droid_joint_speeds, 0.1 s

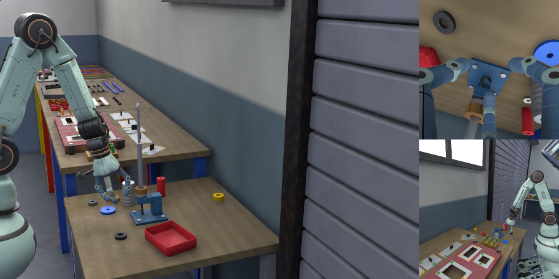R joints 2 7 143 -54 13 -9, 312 -58 99, 19 -19 -96, 51 86 -7, 58, tips 0 -37 146, 32 18 147, -32 19 147. Torso joints 166. Base. Camera -319 -1431 753, 57 77 -29, 80 -60 0

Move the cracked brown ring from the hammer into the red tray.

[-0.49, -0.05, -0.01, -0.79, 0.36, 0.59, 0.59, 0.000, 0.000, 0.000, 0.000, 0.000, 0.000, 0.000, 0.000, 0.000, 0.000, 0.000, 0.000, 0.00]
